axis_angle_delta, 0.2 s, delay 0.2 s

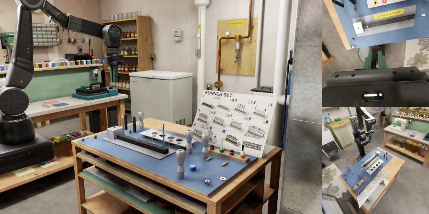R 498 -127 363, -2 0 -100, 0 -100 0, 13. Base. Camera -239 -1265 524, 66 72 -22, 73 -68 -2

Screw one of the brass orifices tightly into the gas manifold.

position: 0.0 -0.1 0.0; rotation: 0.96 0.28 -0.01 0.1
base: 1.1 -6.0 2.8
